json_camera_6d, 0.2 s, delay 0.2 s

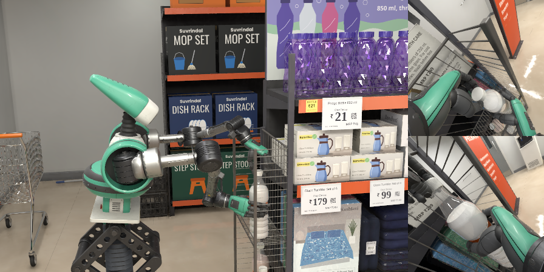R 243 285 1909, 90 11 42, 40 19 -90, 57, tips 16 17 124, 21 90 128, 4 86 125, -12 87 122, -28 89 109. L 227 149 1874, 3 98 21, -92 -6 38, 25, tips 15 -28 124, 21 -71 126, 4 -65 125, -12 -62 122, -28 -64 109. Camera 832, -2 -98 -21
{"right": {"position": [0.243, 0.285, 1.909], "rotation": [0.176, -0.976, -0.131, 0.396, 0.192, -0.898], "gripper": 0.057, "thumb": [0.016, 0.017, 0.124], "index": [0.021, 0.090, 0.128], "middle": [0.004, 0.086, 0.125], "ring": [-0.012, 0.087, 0.122], "little": [-0.028, 0.089, 0.109]}, "left": {"position": [0.227, 0.149, 1.874], "rotation": [-0.384, 0.208, -0.900, -0.923, -0.059, 0.380], "gripper": 0.025, "thumb": [0.015, -0.028, 0.124], "index": [0.021, -0.071, 0.126], "middle": [0.004, -0.065, 0.125], "ring": [-0.012, -0.062, 0.122], "little": [-0.028, -0.064, 0.109]}}

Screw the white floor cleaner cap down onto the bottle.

{"right": {"position": [0.243, 0.286, 1.910], "rotation": [0.175, -0.975, -0.133, 0.398, 0.194, -0.897], "gripper": 0.041, "thumb": [0.015, 0.045, 0.118], "index": [0.021, 0.084, 0.128], "middle": [0.004, 0.072, 0.123], "ring": [-0.012, 0.084, 0.122], "little": [-0.028, 0.089, 0.109]}, "left": {"position": [0.227, 0.149, 1.874], "rotation": [-0.938, 0.095, -0.332, -0.345, -0.185, 0.920], "gripper": 0.009, "thumb": [0.019, -0.061, 0.110], "index": [0.020, -0.044, 0.117], "middle": [0.005, -0.054, 0.121], "ring": [-0.012, -0.060, 0.122], "little": [-0.028, -0.062, 0.109]}}
